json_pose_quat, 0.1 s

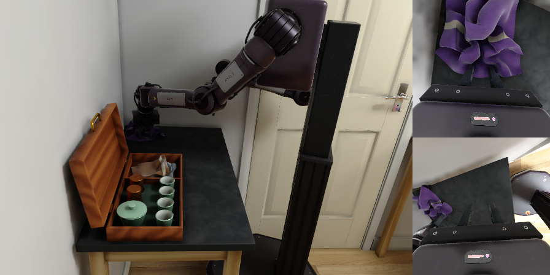R 361 -168 118, 24 4 -97, -95 -17 -25, 37. L 597 -3 16, 10 -14 -98, -82 -58 0, 35. Base. Camera -9 1132 600, 25 -87 -41, -95 -30 6
{"right": {"position": [0.361, -0.168, 0.118], "rotation": [0.096, -0.760, 0.638, -0.080], "gripper": 0.037}, "left": {"position": [0.597, -0.003, 0.016], "rotation": [0.040, 0.884, -0.459, 0.079], "gripper": 0.035}, "base": [0.000, 0.000, 0.000]}

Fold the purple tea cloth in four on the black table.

{"left": {"position": [0.597, -0.003, 0.015]}, "base": [0.000, 0.000, -0.001]}
